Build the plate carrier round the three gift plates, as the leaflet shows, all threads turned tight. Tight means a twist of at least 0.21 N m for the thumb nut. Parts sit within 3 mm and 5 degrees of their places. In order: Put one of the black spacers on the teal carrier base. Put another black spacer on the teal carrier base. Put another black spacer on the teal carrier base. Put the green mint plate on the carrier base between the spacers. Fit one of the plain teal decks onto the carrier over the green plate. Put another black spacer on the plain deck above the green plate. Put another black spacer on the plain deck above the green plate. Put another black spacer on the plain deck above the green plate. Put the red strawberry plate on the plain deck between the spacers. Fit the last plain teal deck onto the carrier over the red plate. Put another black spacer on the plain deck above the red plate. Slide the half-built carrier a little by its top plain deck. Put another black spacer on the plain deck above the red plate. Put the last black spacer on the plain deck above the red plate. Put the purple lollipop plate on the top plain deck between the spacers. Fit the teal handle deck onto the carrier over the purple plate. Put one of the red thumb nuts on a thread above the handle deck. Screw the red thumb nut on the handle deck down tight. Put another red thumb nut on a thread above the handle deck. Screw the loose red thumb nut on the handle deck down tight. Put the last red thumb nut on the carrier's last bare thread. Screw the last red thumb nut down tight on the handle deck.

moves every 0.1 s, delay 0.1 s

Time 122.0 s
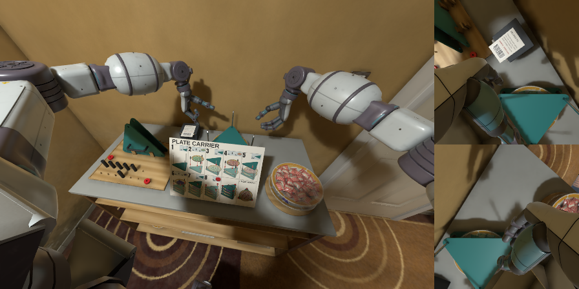C545 R558609403422562508561578486032t521532654i530584654m506584655e622553294 L482608417577562485562422493085t521514652i522371653m509445593e379535340 E522546

R511504483500503500500t500492500i500508500m500508500 L488496493503508503500t500486501i500509502
R518507471500504499500 L481493489505512505500t500489500i500510501
R523509462500505499500 L477492486506515507500t500491500i500510500
R526510457500506499500e536502460 L476492485506516507500t500491500i500510500
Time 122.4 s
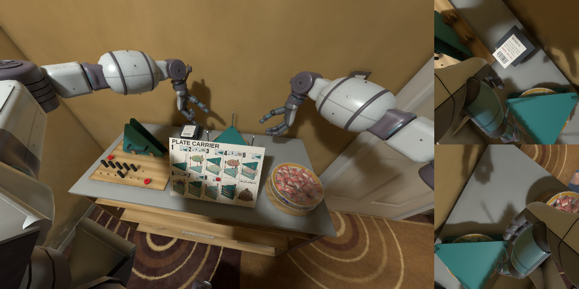C546 R564611394423563512561577483047t521524653i530592654m506592655e629554287 L475606413570568478565426480063t522497654i521383655m508445593e376534337 E522546

R527511456500507498500 L476492485506516507500t500490500i500510500
R527511455500507498500 L475492485506516507500t500489500i500510500
R526511455499506499500 L474494485505516508500t500490500i500510500
R526511455499506499500 L475495486505516507500t500491500i500510500e485494486
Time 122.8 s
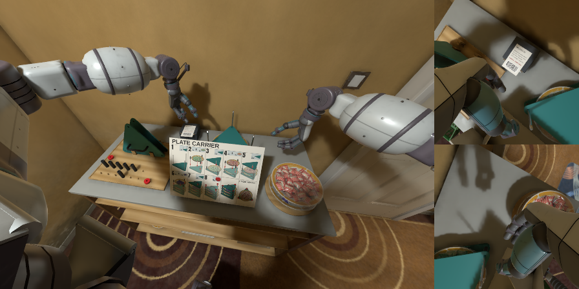C545 R576616375427565521561576477048t521524653i530592654m506592655e644556269 L464603406556577470565436458044t522485654i521396655m508445593e369533331 E522546

R527511456499506498500 L476495486506516507500t500492500i500510500
R527511455499506498500e522497454 L476496485506516507500t500492500i501511500
R526510455500506498500e520496453 L477498485506516507500t500491500i501511500
R527511455500507498500e518497452 L477499486506516507500t500490500
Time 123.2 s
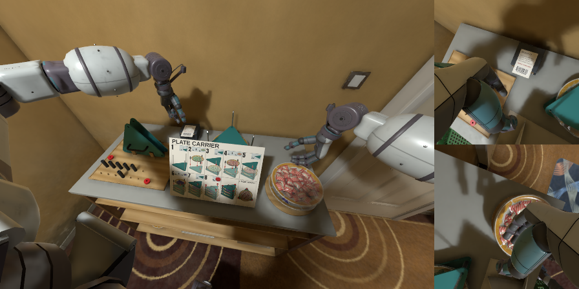C545 R588621356431567528560574471048t521524653i530592654m506592655e655556248 L452601399539585465558448437028t522475654i522408655m508446593e361531324 E522546

R527513455499507499500e515497452 L476501485505516508500t500497500i501506500
R526511455499506499500 L476502485505516507500t500496500i500505500
R527509456500506498500 L477502486506516507500t500498499i500504499
R526512455499507498500 L477506486506516507500t501491498i501509498m500500497
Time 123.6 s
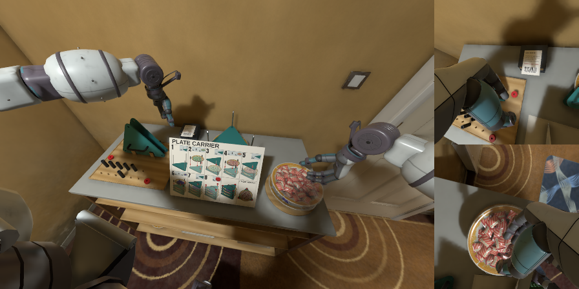C546 R600626337436569535559573465048t521524653i530592654m506592655e662555227 L441602393521592466546460420017t522468654i523417655m508446593e354532316 E522546

R525511457499506498500 L477507486506516507500t500499500i500501500m501500500
R524510461500506498500 L477508486506516507500t500497499i501504499m500500499
R519508469500505499500 L477510486506516507500t499503501i499496501m500500502
R513505479499503499500 L477511487505516507500
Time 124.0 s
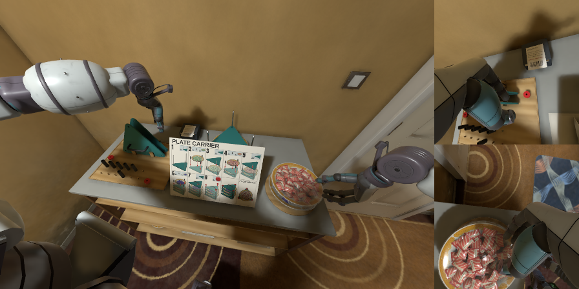C545 R611631319442571541557571459048t521524653i530592654m506593655e665553206 L430605387503596472528473408010t522464653i524421654m509446592e347535306 E522546

R506503489 L477513487505516507500m500500501
R502502497 L476515488506516507500i500499500
R501501500500500500500 L476517488506516506500
L477518487506515506500
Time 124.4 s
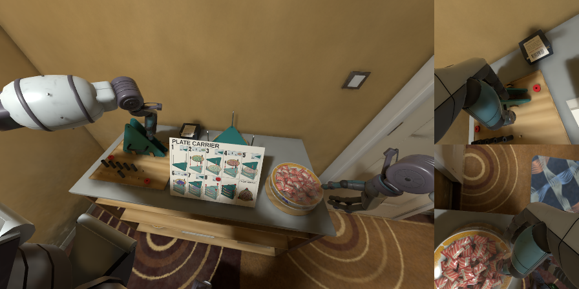C545 R613632315443571542557570457048t521524653i530592654m506593655e665551199 L419611382487597482507483402014t521467653i523418655m509446593e340537294 E522546

L477519487506515507500
L477521487506516507500
R500500500 L477523488506516506500e488506465
Re501497501 L477525488506516506500e490506466
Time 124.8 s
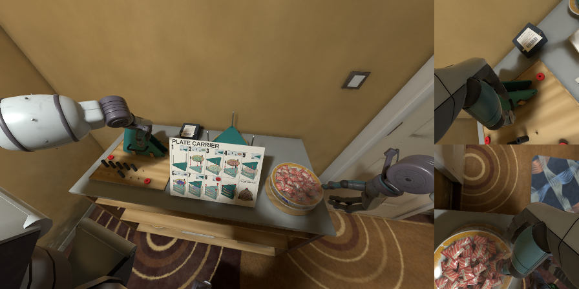C545 R613632315443571542557571458048t521524653i530592654m506593655e665551199 L409620377473596495485491402014t521467654i523418655m509446593e335539281 E522546

L477526488506516506500
L476526489506516506500
L476528488506516507500
L476528488506516507500
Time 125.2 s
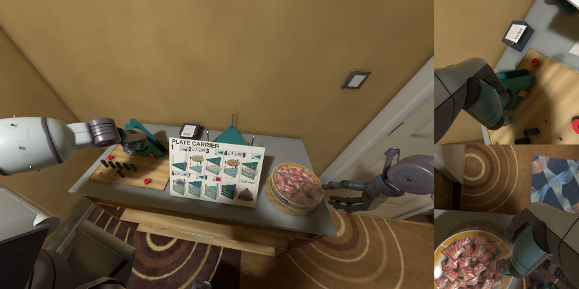C545 R613632315443571542557570458048t521524653i530592654m506593655e666550199 L398631373464593511462497408014t521467654i523418655m509446593e331540267 E522546

L476527489506516506500e495499473
L476527489506515506500e496502474
L480523491506513505500
L486517493504509503500
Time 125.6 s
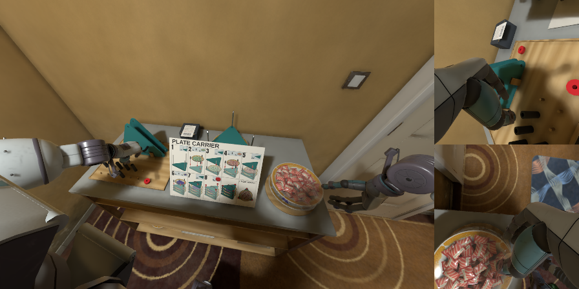C545 R613632315443571542557570458048t521524653i530592654m506593655e666550199 L388643369460587529442499419014t521467654i523418655m509446593e329540256 E522546

L492509497502505501500
L497504498500503501500
L499501499
L499500500500500500500
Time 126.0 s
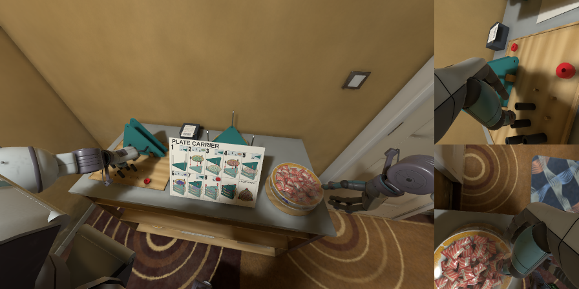C545 R613632315443571542557570458048t521524653i530592654m506593655e666550199 L385646367460585534435500424014t521467654i523418655m509446593e329540252 E522546

hold
hold
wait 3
L500500501
hold
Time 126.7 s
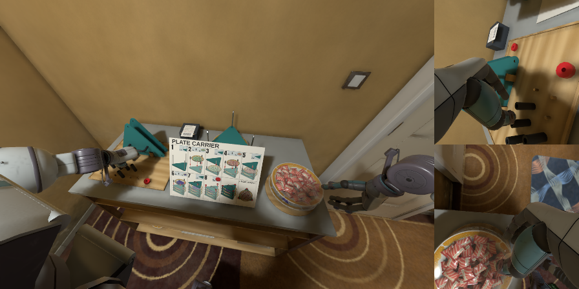C545 R613632315443571542557570458048t521524653i530592654m506593655e665550199 L385646367460585534436500424014t521467654i523418655m509446593e329540252 E522546

hold
hold
L501506499
L501512499
L501518499
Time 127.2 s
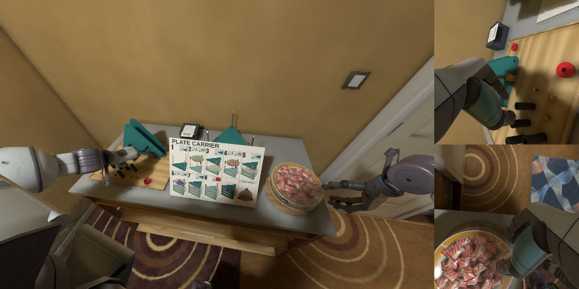C545 R613632315443571542557570458048t521524653i530592654m506593655e666550199 L385647368460585534436500423014t521467654i523418655m509446593e329540253 E522546

L500521500
L500519499e501502511
L500514499e501498511
L501507500
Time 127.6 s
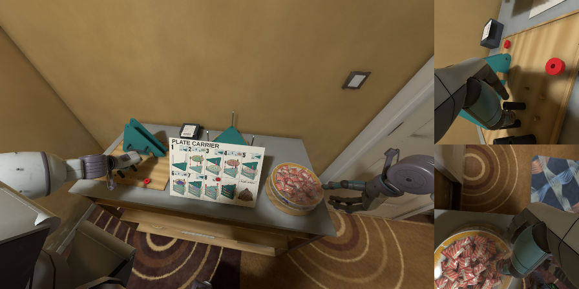C545 R613632315443571542557570458048t521524653i530592654m506593655e666550199 L385655367460585534436500423014t521467654i523418655m509446593e330542257 E522546

L500503500
L500500500
hold
Lt500497500i500501500
Lt500494500i500504500
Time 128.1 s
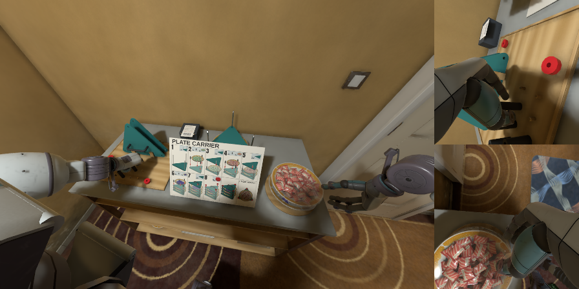C545 R613632315443571542557570458048t521524653i530592654m506593655e666550199 L385657368460585534436500423014t521467654i523418655m509446593e330542259 E522546

Lt500494500
Lt500494500i500505500
Lt500495500i501505500
Lt500495500i501505500
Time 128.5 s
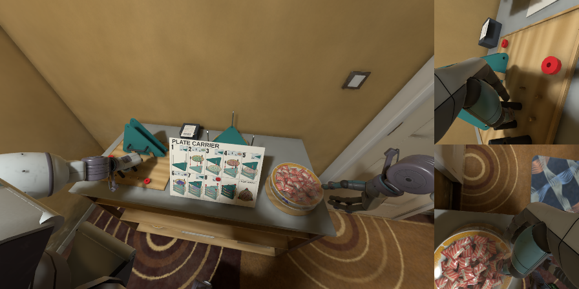C545 R613632315443571542557570458048t521524653i530592654m506593655e666550199 L385657367460585534436500423006t521460654i523422655m509446593e330542259 E522546

Lt500499500i500501500
Lt500496498i500503499m500500499
Lt501492497i501507498m500501496
Lt501490497i501509497
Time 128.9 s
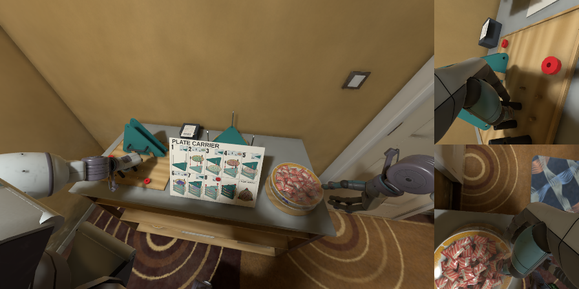C545 R613632315443571542557570458048t521524653i530592654m506593655e666550199 L385657367460585534436500423003t521458654i524424655m509446593e330542259 E522546

L500499500m500500496
L500494500m500500496
L501486500m500500496
L506474503m500500496
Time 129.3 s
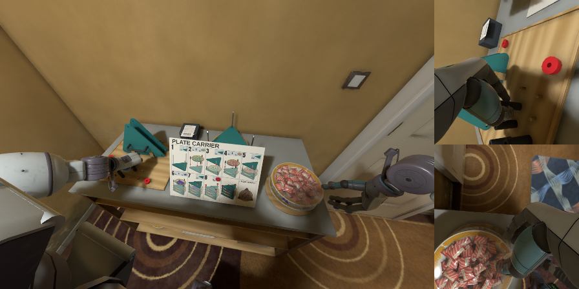C545 R613632315443571542557570458048t521524653i530592654m506593655e666550199 L385656367460585534436500424001t521457653i524425655m509446588e330541258 E522546

L513466507
L525468514500501500500i501508498m500500496
L537475521
L543480525500502500500m500500496
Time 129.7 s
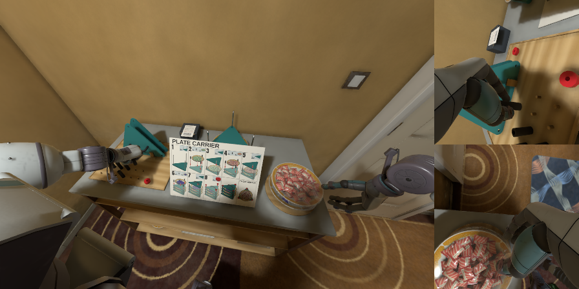C545 R613632315443571542557570458048t521524653i530592654m506593655e666550199 L391644371461585535435501424001t521457653i524425655m509446583e330538259 E522546

L543481525500502500500
L543480524500502500500m500499498
L544479523500502500500
L544480523500502500500
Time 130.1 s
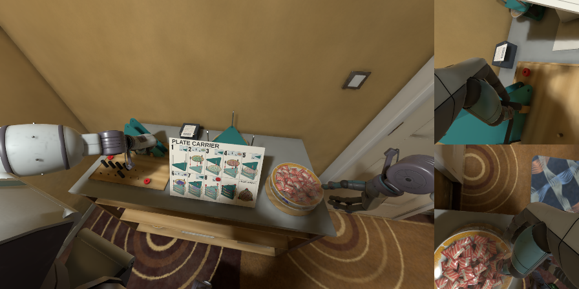C546 R613632315443571542557570457048t521524653i530592654m506593655e666550199 L409635381462585535433500426002t521457653i524425655m509446579e333538275 E522546

L543480524501502500500
L543480524501502500500
L543481524500502500500
L543481524500502500500
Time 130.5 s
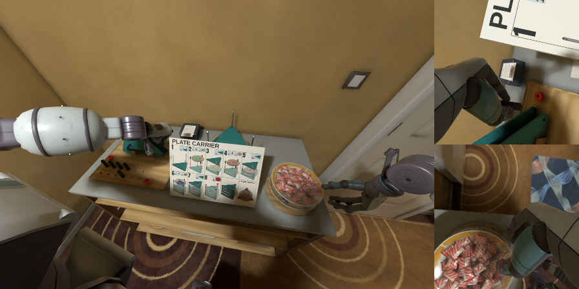C545 R613632315443571542557570457048t521524653i530592654m506593655e666550199 L428626391463585537431501428002t521457653i524425655m509445579e340540293 E522546

L544481524500502500500e525495542
L545483524500503500500e528493542
L544483525501503500500e529493540
L544486523
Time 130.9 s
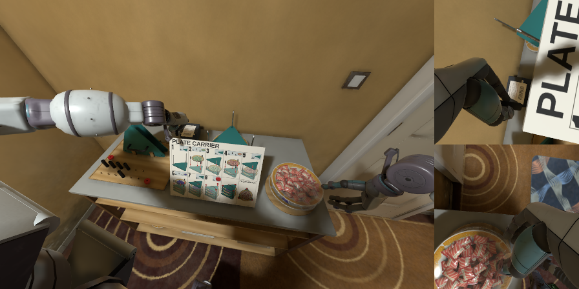C545 R613632315443571542557570458048t521524653i530592654m506593655e666550199 L448618402464585538428501430002t521457653i524425655m509445579e351538312 E522546

L545485524500502500500
L546485524500503500500
L546488523501503500500
L546490523501502500500e538494532
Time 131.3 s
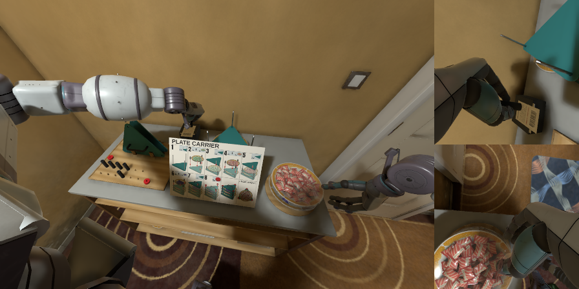C545 R613631315443571542557570458048t521524653i530592654m506593655e666550199 L467611412465585539426500433002t521457653i524425655m509445579e365536328 E522546

L546490524501502500500e539492530
L546491524500503500500e540494528
L546494523500503500500e541497527
L547493524501503499500e541497524
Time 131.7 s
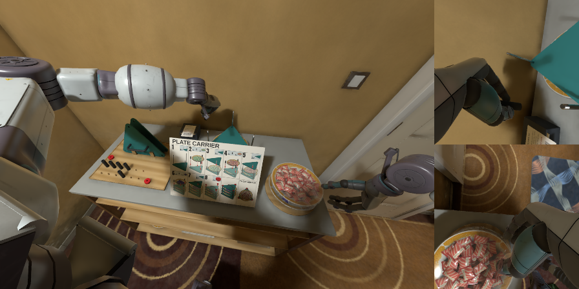C545 R613632315443571542557570458048t521524653i530592654m506593655e666550199 L488608423466585540424500435002t521457653i524425655m509445579e383534342 E522546

L547493524501503499500e542497522
L547494523501503500500e543498520
L546496523501503500500t502491498m500499500e544499519
L544495522501503499500
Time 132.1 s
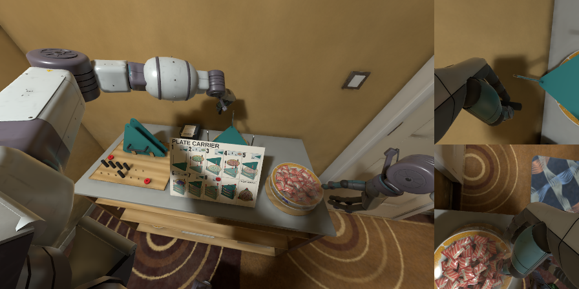C545 R613632315443571542557570457048t521524653i530592654m506593655e666550199 L508605434467585541421500438002t521457653i524425655m509445579e402532352 E522546

L539496519500503499500
L527497513
L515498508501501500500
L506499504
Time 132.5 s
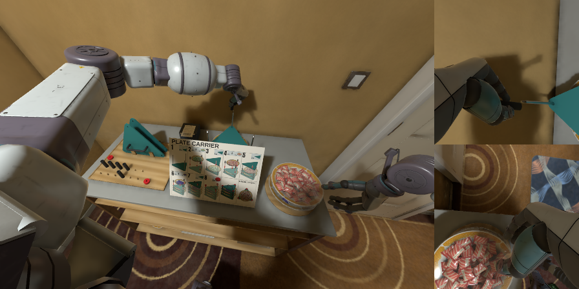C546 R613632315443571542557570457048t521524653i530592654m506593655e665550198 L525603441469585542419500441002t521457653i524425655m509444579e417532357 E522546

L502500502
hold
hold
L500500500
